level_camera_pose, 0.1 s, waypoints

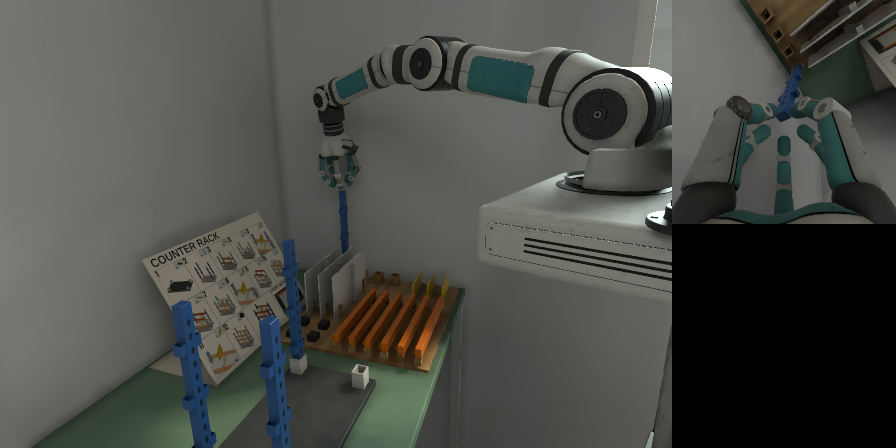R 5 219 1284, 9 98 19, -92 1 40, 35, tips 0 -26 146, 24 -8 147, 15 21 146, -15 21 146, -24 -8 147. Base. Camera 1368, -1 26 96, 100 5 0
R501555571509598519408501540035t500500500i500500500m500500500r500500500l500500500 B500500500

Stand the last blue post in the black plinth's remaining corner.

R502557574509598520408500540035i501499499m500501499r500499500
